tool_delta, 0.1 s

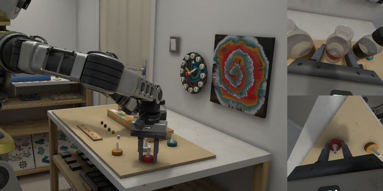R 28 418 991, 0 100 0, -99 0 15, 36. L 37 367 1305, 79 57 23, 29 -1 -96, 61. Base. Camera 448, 1 21 98, 100 -3 0

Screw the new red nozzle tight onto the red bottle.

R493501480500500495489 L499500499500500500481 B500500500
